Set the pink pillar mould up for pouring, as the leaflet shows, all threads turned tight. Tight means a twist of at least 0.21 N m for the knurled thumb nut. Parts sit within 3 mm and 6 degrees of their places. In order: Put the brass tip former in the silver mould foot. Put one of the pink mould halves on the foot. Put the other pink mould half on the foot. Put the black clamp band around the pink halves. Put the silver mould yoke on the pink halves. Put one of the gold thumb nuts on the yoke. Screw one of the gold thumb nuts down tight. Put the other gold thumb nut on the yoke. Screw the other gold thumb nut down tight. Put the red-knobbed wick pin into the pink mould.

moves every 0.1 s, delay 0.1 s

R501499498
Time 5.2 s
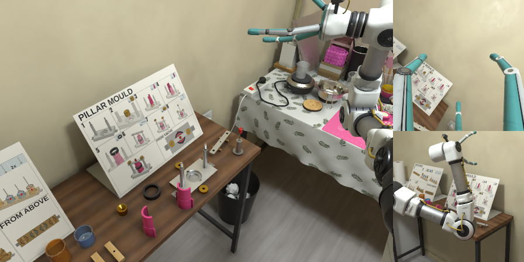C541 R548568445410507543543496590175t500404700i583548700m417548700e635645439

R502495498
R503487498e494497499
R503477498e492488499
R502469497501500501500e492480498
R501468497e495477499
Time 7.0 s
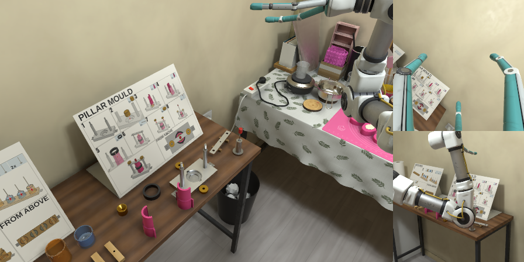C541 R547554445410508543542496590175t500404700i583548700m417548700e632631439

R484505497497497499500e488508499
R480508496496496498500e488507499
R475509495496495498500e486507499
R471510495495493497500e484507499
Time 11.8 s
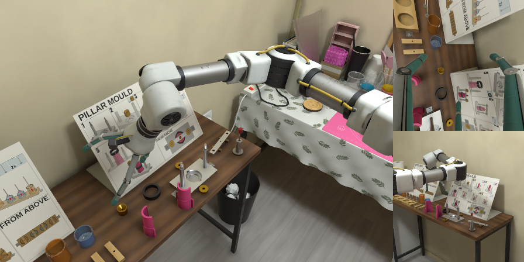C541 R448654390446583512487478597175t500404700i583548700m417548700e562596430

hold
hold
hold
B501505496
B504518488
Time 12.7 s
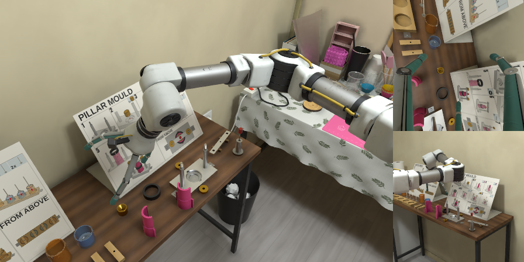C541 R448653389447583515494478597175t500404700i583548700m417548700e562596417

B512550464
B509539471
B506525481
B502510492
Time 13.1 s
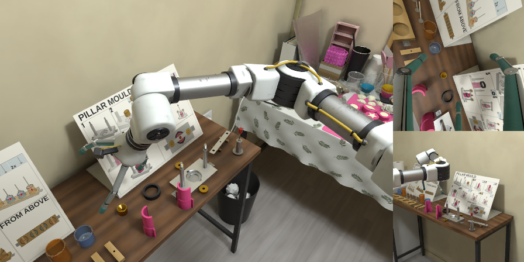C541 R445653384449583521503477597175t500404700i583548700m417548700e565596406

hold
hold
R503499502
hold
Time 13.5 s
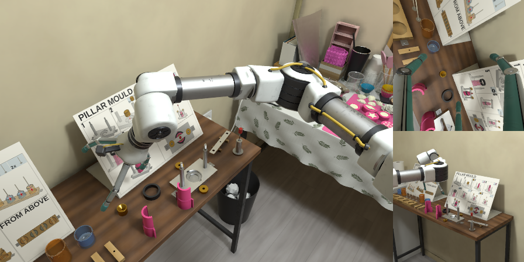C541 R447654387449583521504478597175t500404700i583548700m417548700e566596406

hold
hold
hold
hold
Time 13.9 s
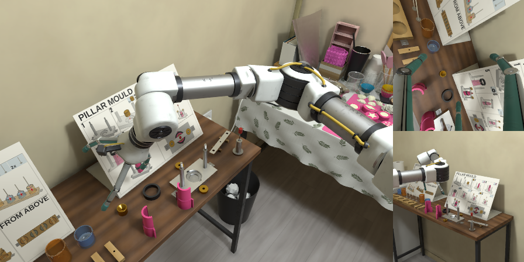C541 R447653386449583521503478597175t500404700i583548700m417548700e565596405

hold
R501501499
R501512498499500496500t500506500i495497500m505497500
R501525497498500493500t500512500i490494500m510494500
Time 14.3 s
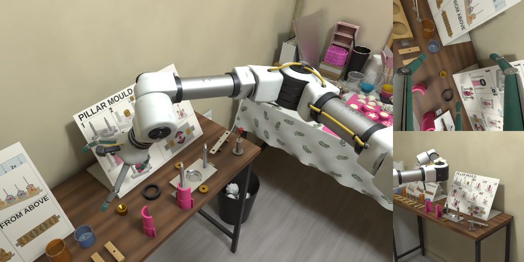C541 R447654386449583521503478597175t500404700i583548700m417548700e565597405

R500534497497500491500t500512500i490494500m510494500
R500534497498500493500t500511500i491495500m509495500
R501523498499500496500t500511500i490495500m510495500
Rt500511500i490495500m510495500
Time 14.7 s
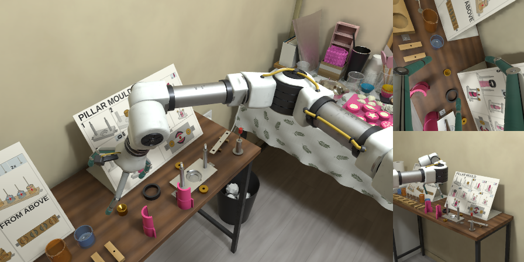C541 R447665385457588518501480598148t500420700i570540700m430540700e561601403

Rt500511500i491495500m509495500
Rt500511500i491494500m509494500
R500499499t500511500i491494500m509494500
Rt500511500i490494500m510494500
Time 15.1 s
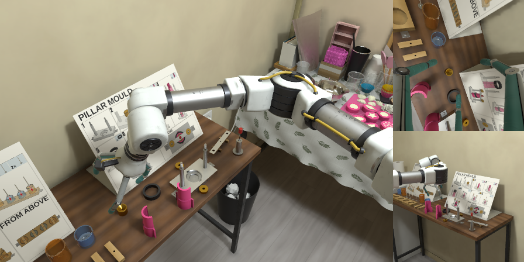C541 R447667385457589518501481598118t500435700i557533700m443533700e561601403

R500499498t500511500i490495500m510494500
Rt500511500i490494500m510494500
Rt500512500i490494500m510494500
Rt500512500i490494500m510494500
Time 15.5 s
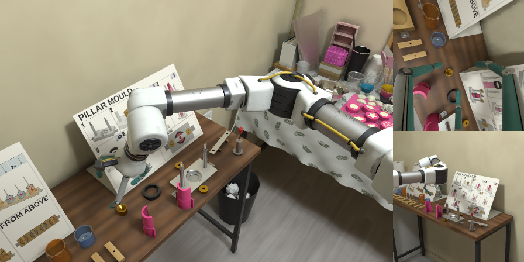C541 R447667385457589518501481598089t500450700i545526700m455525700e561601403

Rt500512500i490494500m510494500
Rt500512500i489494500m511494500
Rt500505500i489494500m511494500
Rt500506500i495497500m505497500
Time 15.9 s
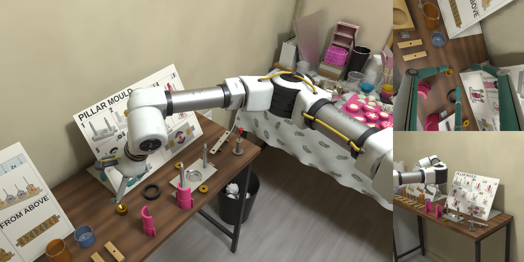C541 R447667385457589518501481598058t500466700i531518700m469518700e561601403

R501500499500500498500t500501500
R500506500498500493500t500508498i494496498m506496498
R498514501495500488500t500502500i498499500m502499500
R496524501492500482500t500505499i494496499m507497499
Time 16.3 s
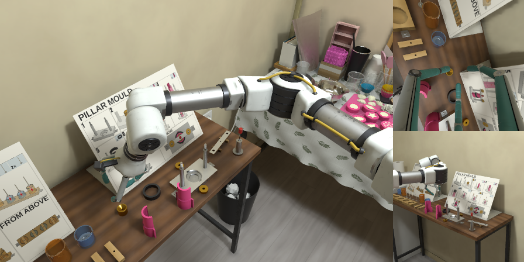C541 R447668385461591517501482598044t500472699i525514699m475514699e558601402

R495530501491500478500t500498501i501501501m499501501
R495532501491500477500
R496531500491500478500
R498530500493500483500
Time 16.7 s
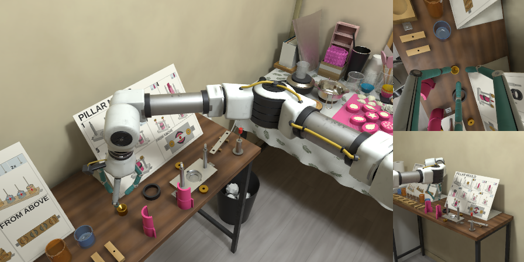C541 R447679385485599507497493600044t500471700i525514700m476514700e544605392

R499528499495500487500
R500525500
R501521499
R502514500
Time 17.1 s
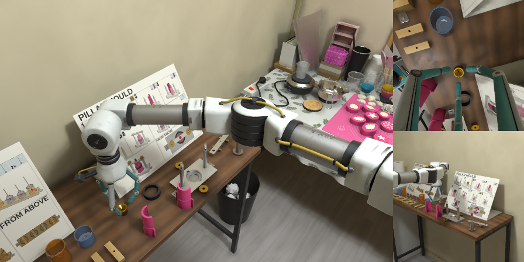C541 R447689385500600500497500600045t500471700i525514700m475514700e537609384

R501506499
hold
R500499498500500500500
hold
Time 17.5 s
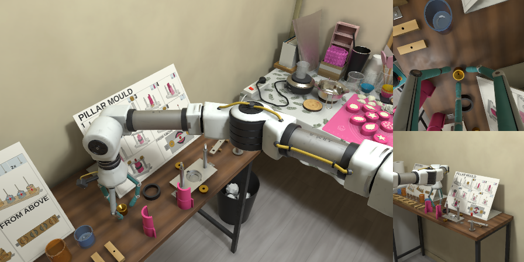C541 R448692385500600500497500600045t500471700i525514700m475514700e537610384

hold
Rt500503500i497498500m503498500
Rt500505500i495497500m505497500
Rt500506500
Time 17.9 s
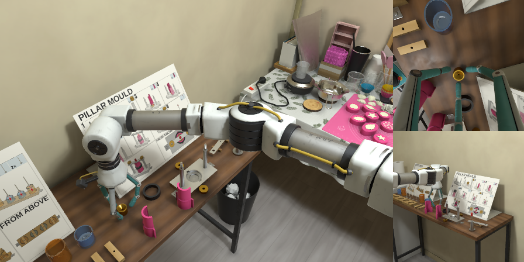C541 R448692385500600500497500600041t500472700i523514700m477513700e537610384

Rt500505500i495497500m505497500
Rt500505500i495497500m505497500
Rt500505500i495497500m505497500
Rt500505500i499500500m501500500
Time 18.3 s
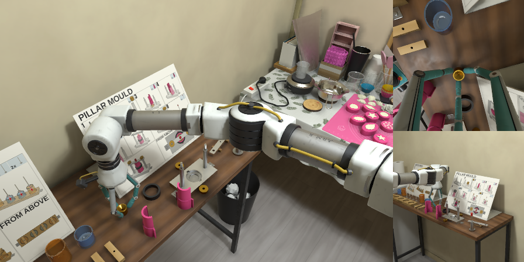C541 R448692385500600500497500600029t500479700i518510700m482510700e537610384

Rt500504499i494497498m506497498
Rt500510496i485492494m514492494
Rt500516494i477486491m523486491
R501496499t500517493i476486490m524486490
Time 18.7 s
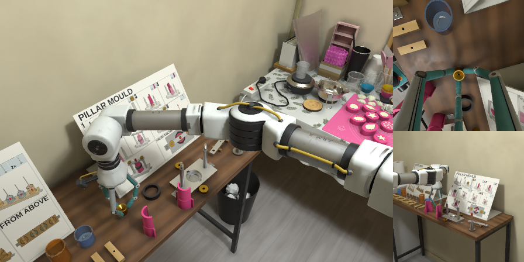C541 R448692385500600500497500600025t500481699i517510699m483510699e537610384

R501486499t500517494
R502473499
R504456501500502500500t500516495
R509446503500506500500
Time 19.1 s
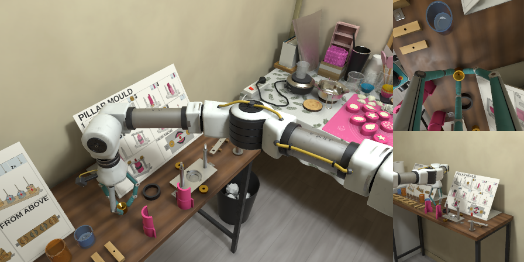C541 R448687385500600500497500600024t500482698i516510699m484509699e537607385

R520446510500513500500
R531453516500520500500
R541464524500527500500
R547473527500531499500
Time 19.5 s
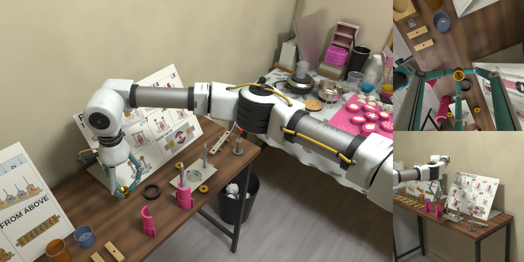C541 R455671389500600500513500599024t500482698i516510699m484509699e546599394

R551479529500534499500
R552481529500535499500
R552481530500535500500i477485490m524488490
R552481529500535500500
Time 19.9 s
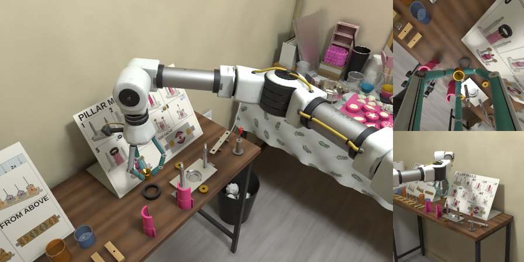C541 R472664400500600501551500586024t500482698i516510699m484509699e563597404

R552481529499535499500
R551482529499535499500
R549488528500533499500
R546498526500531499500
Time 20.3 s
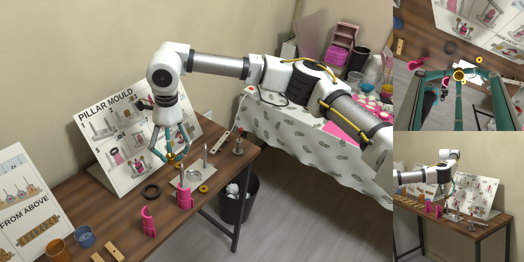C541 R490658410500600500582500558024t500482698i517510699m484510699e580596411

R535516519500523500500
R524532513500516500500
R513542506500509499500
R507545503500505499500
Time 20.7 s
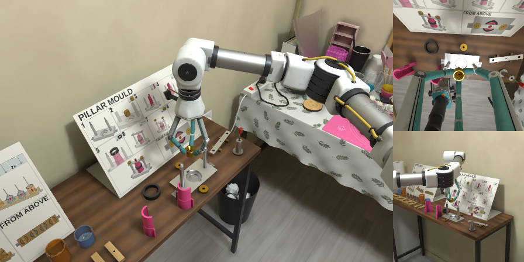C541 R501664417500600500594500534024t500482698i517510699m484510699e590599413

R504543501
R503542500500502500500
R503536499e502510500
R502529499i476487490
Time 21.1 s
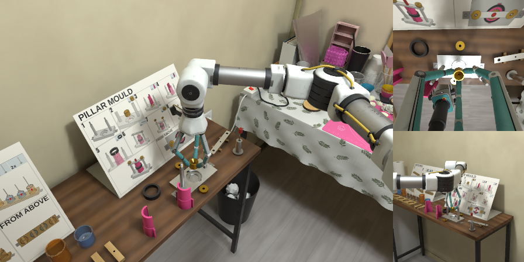C541 R503680418501600500595499530024t500482698i517510699m484510699e591605413

R501517499
hold
R500501498
hold
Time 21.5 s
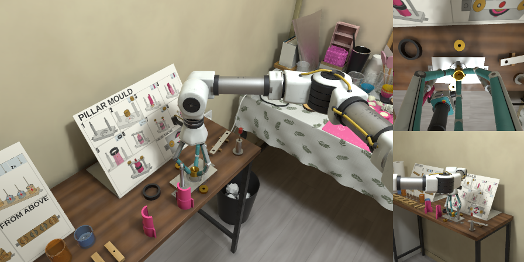C541 R503686418501600500595500530024t500482698i516510699m484510699e591605413

hold
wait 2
R500501498501500500500
R499504498501499500500
R499506498
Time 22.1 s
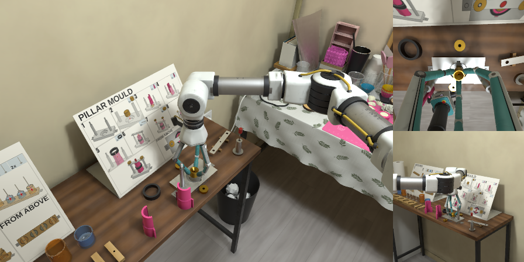C541 R503687418501600500595499530024t500482698i516510699m484510699e591606413

R499506498
R500506499
R500505499
R501504499
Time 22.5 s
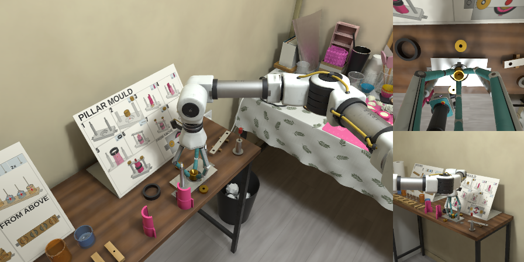C541 R502690418501600500595499531024t500482698i516510699m484510699e590607413

R501503498
R501502498
hold
hold
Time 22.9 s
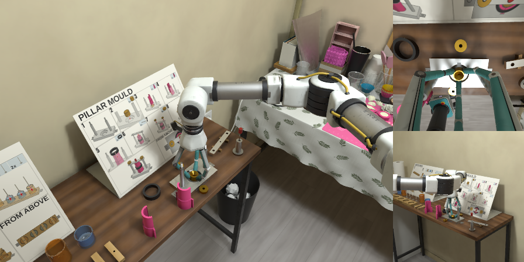C541 R502691418501600500595499531024t500482698i516510699m484510699e590607413

hold
R500500499t500508498i488493496m512493496
Rt500501500i500500501m500500501
Rt500499500i501500500m499501500
Rt500498500i501501500m499501500
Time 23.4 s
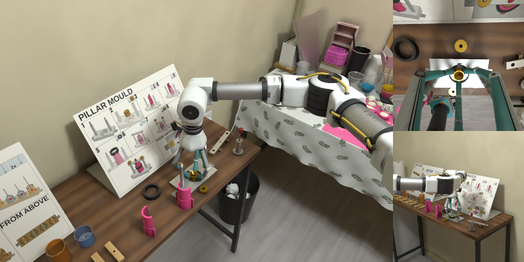C541 R502691418501600500595499531028t500481699i518511700m482511700e590607413

R501499499i501501499m499501499
Rt500499500
Rt500499500i501500500
hold
Ri501500500m499500500
Rt500499500
Rt500498500i501500500
hold
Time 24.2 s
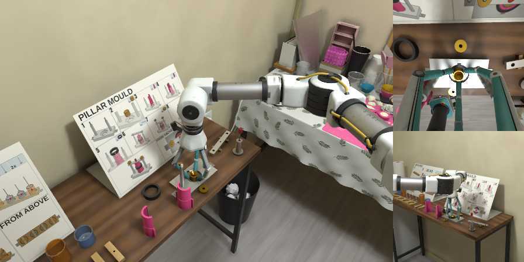C541 R502691418501600500595499531032t500478699i520512699m480512699e590607413

Rt500498501
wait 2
R500486498
R500471498
R500451497501502501500
R500438495502504502500
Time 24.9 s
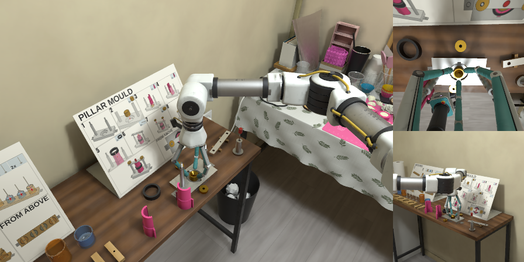C541 R502684418500600501595500530033t500477700i520512699m480512699e591605413

R498430491503509505500
R496430486504515509500
R493443479505525516500
R490460473506534521500
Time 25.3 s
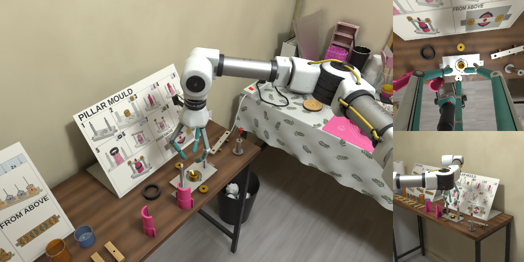C541 R500661415491599506599508515033t500477700i520512699m480512699e596598414

R487480467504542526500
R484494463500546528500e520501501
R482503461495549528500
R479505459490550526500
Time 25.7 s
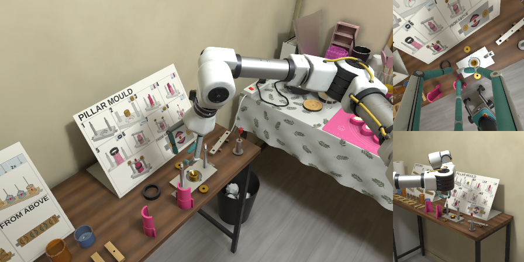C541 R493656404467592520586539465033t500477700i520512699m480512699e602598414

R478505459485550522500
R476505459480550518500
R475503460477551515500
R475503461475551511500e457509492
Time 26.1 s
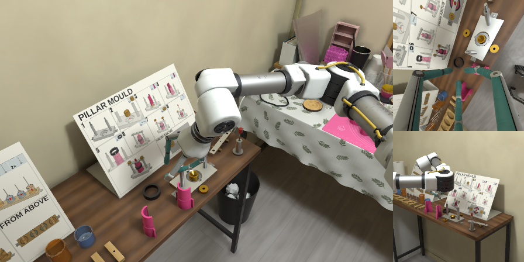C541 R485658391459588525540542418033t500477700i520512699m480512699e593601413

R474503462474551505500
R474503463473550500500
R474502465473550494500
R475502467474548489500
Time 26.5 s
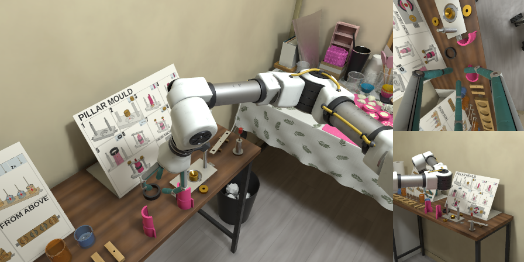C541 R476660378470594518482513402033t500477700i520512699m480512699e574604409

R477502471476544486500
R480505474480538485500
R485507481485530487500
R490509486491521489500
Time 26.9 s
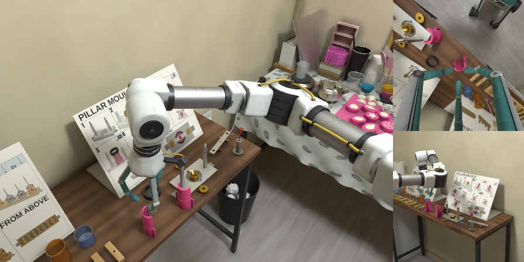C541 R470662369492600502439497421033t500477700i520512699m480512699e557607400

R495507492495512494500
R498504495
hold
hold
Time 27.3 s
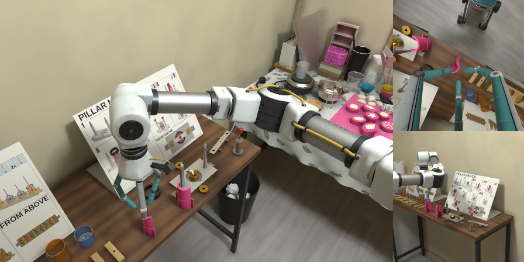C541 R469665367497600498431497428033t500477700i520512699m480512699e553608398

hold
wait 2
R500507499t500505500i496498500m503498500
R499516500500500499500
R499523500t500505500i496497500m503498500
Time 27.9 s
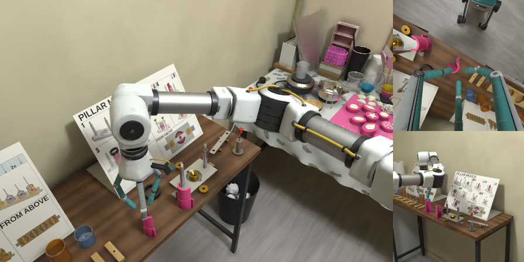C541 R469666367497600498431497428029t500479700i518511699m482511699e553609398

R499523499t500503499i497498499m502498499
R500522498500499500500t500508497i491495497m509495497
R501518498t500501500i499500500m500500501
R501511499t500503499i496498499m504498499
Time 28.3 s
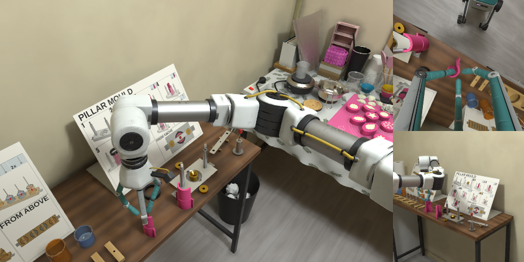C541 R468674367498600498431497427014t500487698i511506698m488507697e553613397

R501505499t500496502i504502502m497502502
Rt500497501
hold
hold
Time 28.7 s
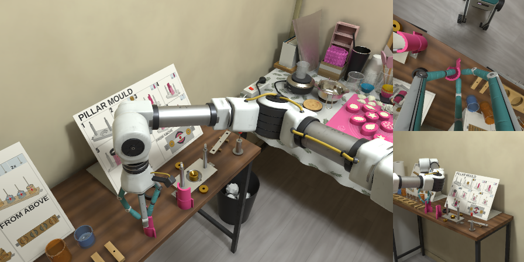C541 R468677367498600498432497427021t500483699i514508699m486509699e554613397

hold
hold
R500499498
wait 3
Rt500505501i496497501m504497501
hold
Rt500506500i495497500m505497500
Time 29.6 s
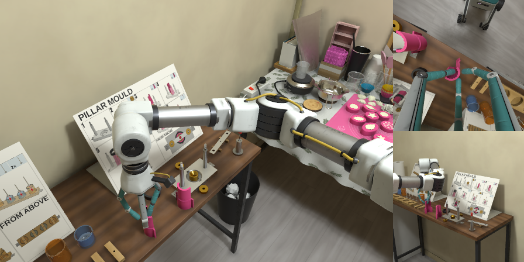C541 R468677367498600498432497427014t500487700i512506700m488507700e554614397

Rt500508498i494497499m506497499
Rt500508498
Rt500508498i495498499m505497499
Rt500508498i493496498m507495498
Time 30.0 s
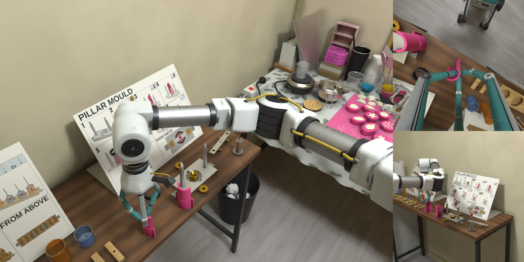C541 R468677367498600498432497427006t500492699i508506700m492506700e554614397

Rt500508498i493494498m507494498
Rt500509497i493492497m507492497
Rt500510497i493491497m507491497
Rt500511496i493490496m507489496
Ri494489496
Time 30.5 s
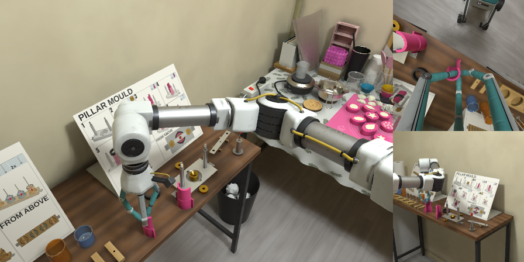C541 R468677367498600498432497427004t500492700i507505700m493505700e554614397

hold
R500497499
R500490499
R500482498
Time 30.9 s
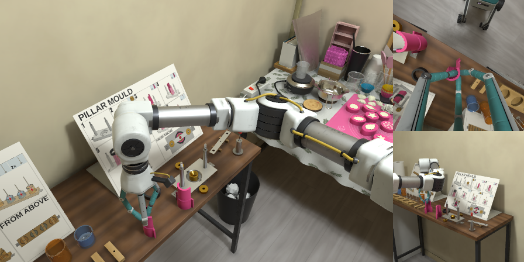C541 R468676367498600498432497427004t500492700i507504700m493504700e553613397

R501478498
R501479498
R501486499
R500492499
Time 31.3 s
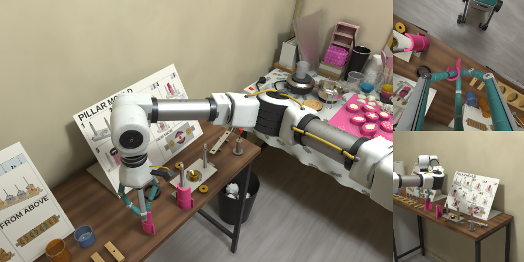C541 R468669367498600498432497427004t500492700i507504700m493504700e553610397

hold
hold
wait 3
R503486502500495500500
R505475505500489500500
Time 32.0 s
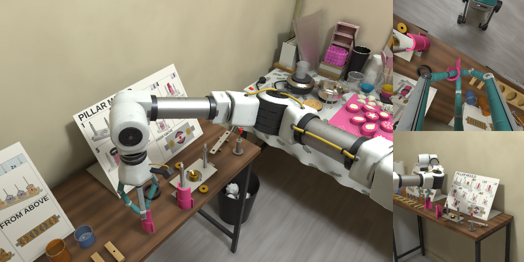C541 R468669367498600498432497427004t500492700i507504700m493504700e553610397

R509468512501478501500
R512471516501469501500
R515477520502462500500
R516482522501459500500
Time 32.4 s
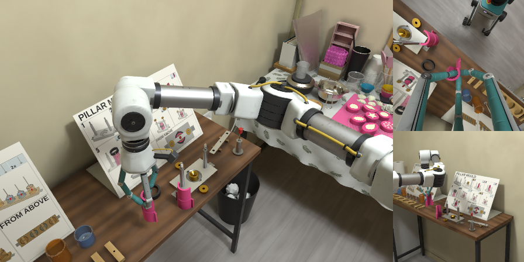C541 R471660371498600498454497411004t500492700i507504700m493504700e556605400

R516485522501458500500
R516486523501458500500
R516486523502458500500
R516486522502458500500
